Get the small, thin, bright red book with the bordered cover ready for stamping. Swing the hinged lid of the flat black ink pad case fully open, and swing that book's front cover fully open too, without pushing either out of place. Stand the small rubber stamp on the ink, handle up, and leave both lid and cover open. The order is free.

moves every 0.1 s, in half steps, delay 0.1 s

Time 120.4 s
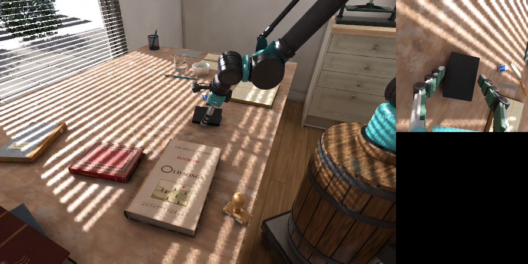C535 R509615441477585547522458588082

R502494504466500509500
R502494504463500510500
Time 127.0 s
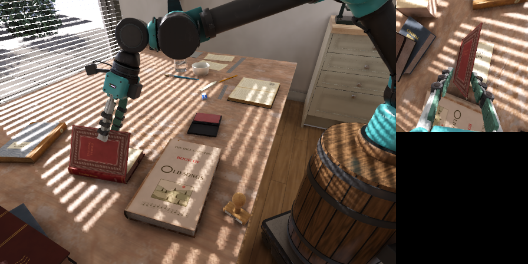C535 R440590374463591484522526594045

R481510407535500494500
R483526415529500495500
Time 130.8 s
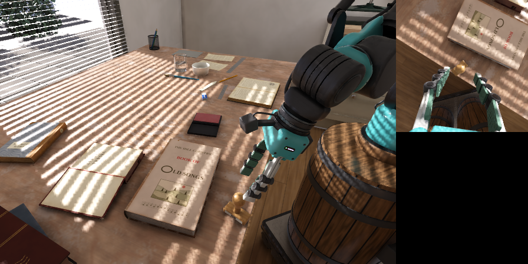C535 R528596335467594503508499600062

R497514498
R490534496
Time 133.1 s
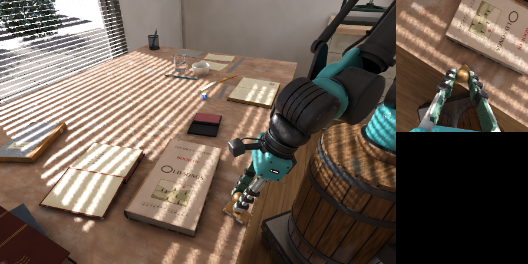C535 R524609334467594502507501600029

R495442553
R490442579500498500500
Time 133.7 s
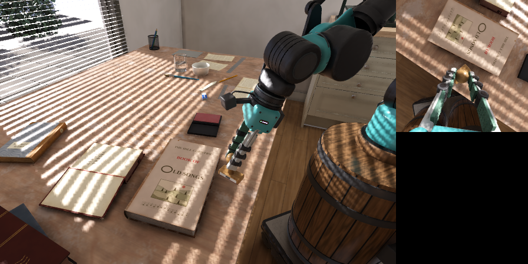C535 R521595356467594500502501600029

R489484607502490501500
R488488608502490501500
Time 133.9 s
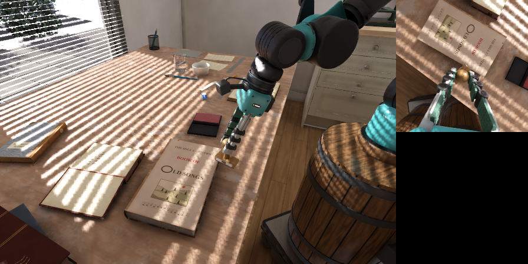C535 R519593368467594499498501600029

R488494608502490501500
R488498608502488501500
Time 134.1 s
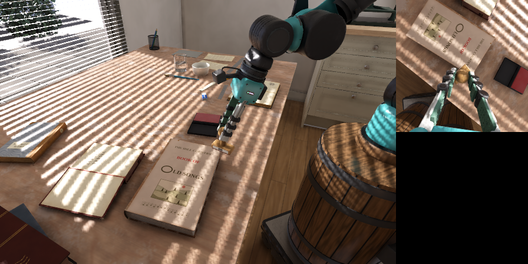C535 R518591380467594497494501600029

R488500608502488501500
R488502608502490501500
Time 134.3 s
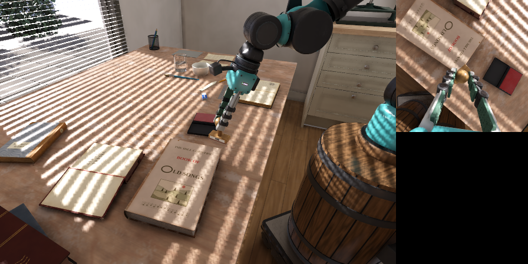C535 R516591392467594496489501599029

R488506608502490501500
R489510607502490501500
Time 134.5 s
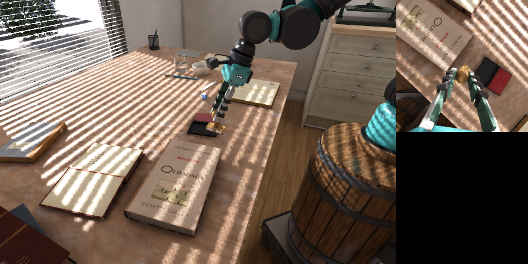C535 R515592404467594494485501599029

R487514606503490499500
R488518604501490498500
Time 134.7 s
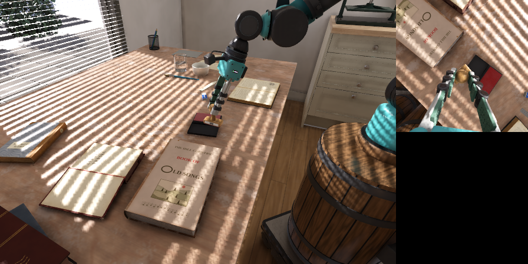C535 R514593413467594493482501598029

R489522600500492500500
R490526591502494501500
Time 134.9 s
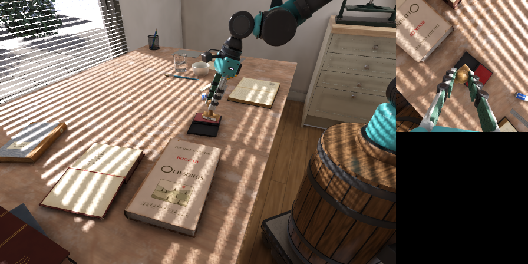C535 R512595424468594492478501598029

R494526569
R497522546
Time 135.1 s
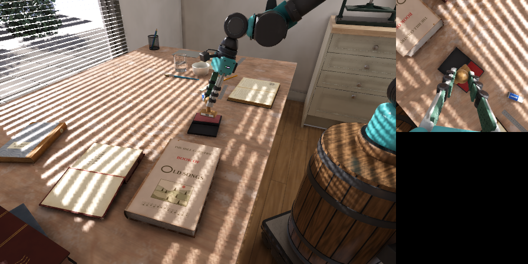C535 R511598435468594490475501597029

R499510521
hold
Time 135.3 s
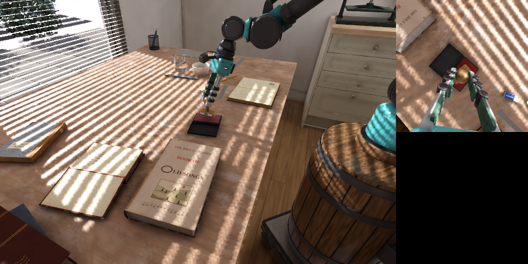C535 R510602443468594491474501597029

hold
hold
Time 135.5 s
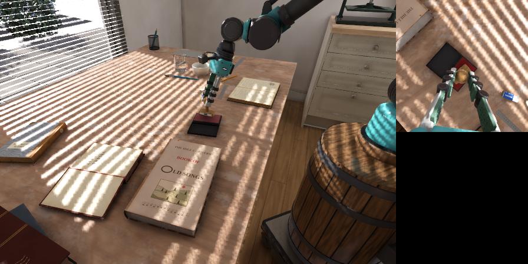C535 R510602444468594491474500597029

R503496499
R503502499
R506512499
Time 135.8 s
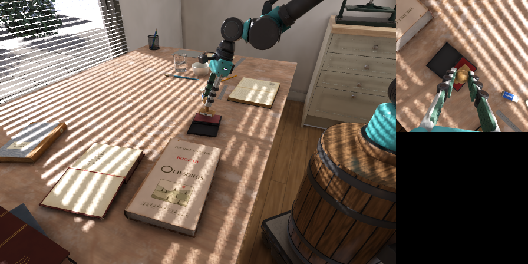C535 R510602444468594491474500597029

R506516499
R503512499
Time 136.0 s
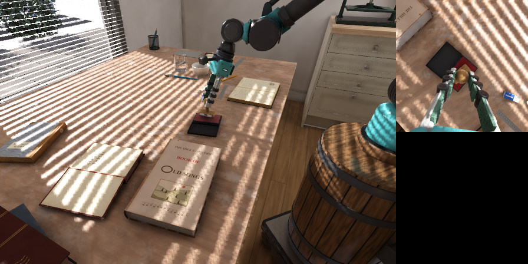C535 R510604444468594491474500597029

R502506501
hold
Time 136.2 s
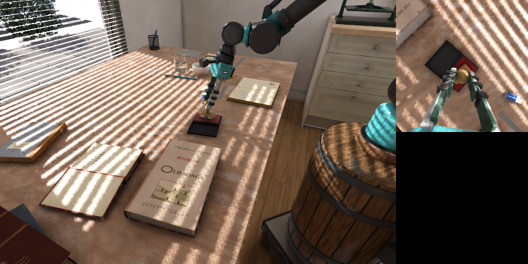C535 R510605444468594491474500597029

hold
hold
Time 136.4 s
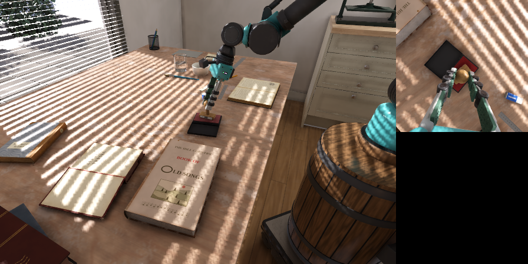C535 R510606444468594491474500597029

R501498498500500500517
hold
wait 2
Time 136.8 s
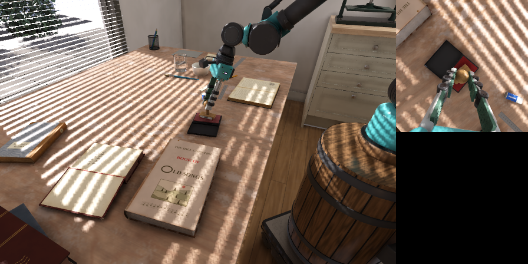C535 R510606444468594491475500597029

hold
hold
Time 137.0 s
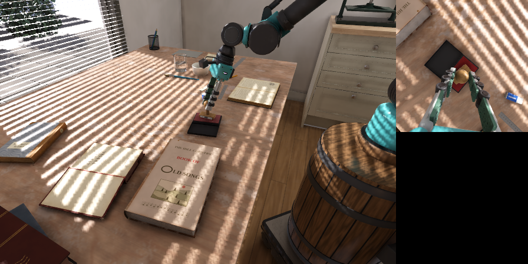C535 R510606444468594491474500597037

R503496499
hold
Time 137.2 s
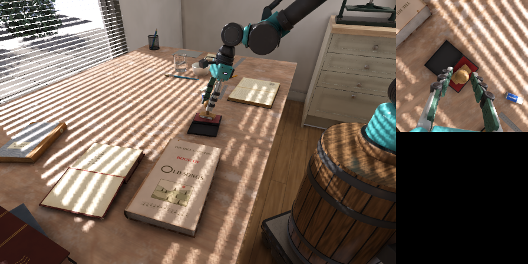C535 R510606444468594491474500597046

R507484500
R515462502
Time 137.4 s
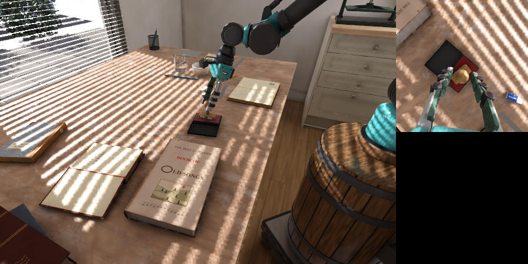C535 R510606444468594491474500597046

R525436502500500500540
R535414501500500500540
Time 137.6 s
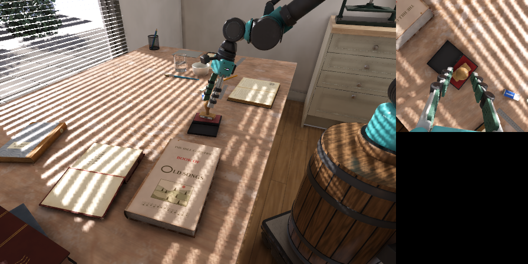C535 R512601444468594491474501597046

R539400499502500501540
R538396496502500501540
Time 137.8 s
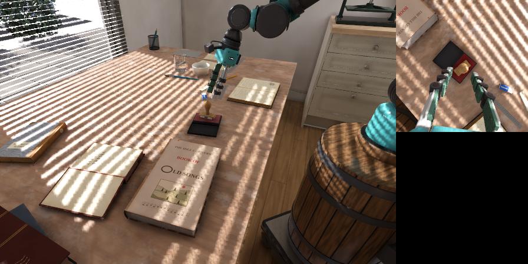C535 R516591444468594491474501597051

R531410496500500500540
R518432497499500502540
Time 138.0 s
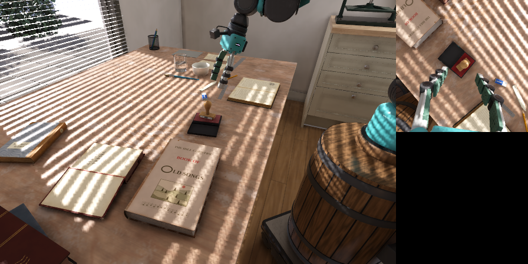C535 R520580443468594492474500597076

R508458498499500502533
R503482499
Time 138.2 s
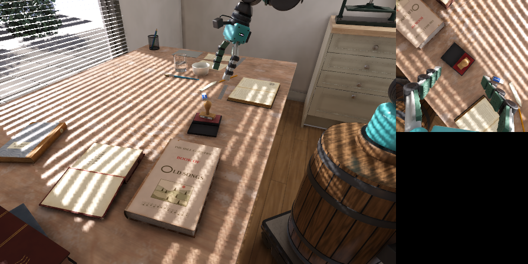C535 R521574443468594491474500597103

R500494500
hold
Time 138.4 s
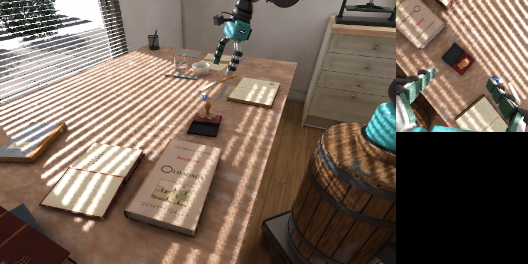C535 R521573443468594491474500597116

hold
hold
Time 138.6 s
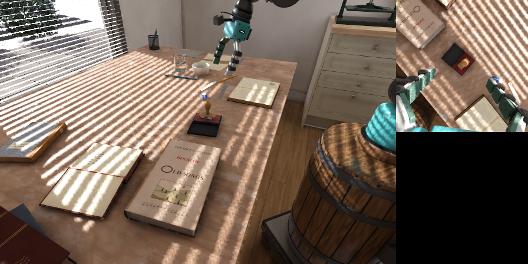C535 R521573443468594491474500597116

hold
hold
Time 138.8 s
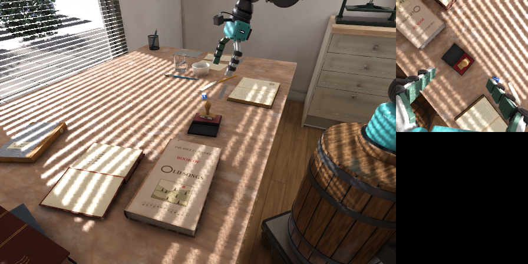C535 R521573443468594491474500597116

hold
hold
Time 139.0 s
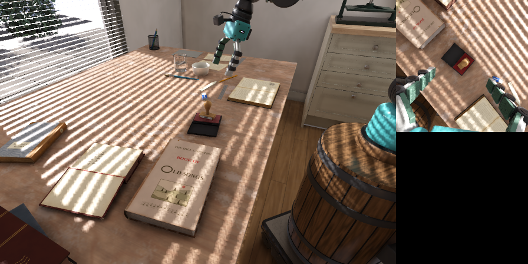C535 R521573443468594491474500597116

hold
hold
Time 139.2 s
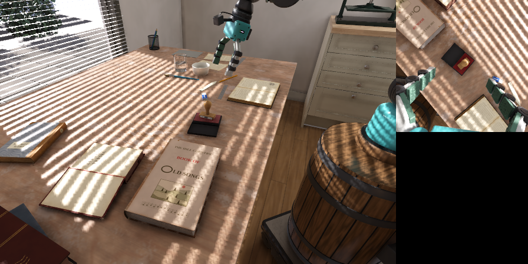C535 R521573443468594491474500597116

done
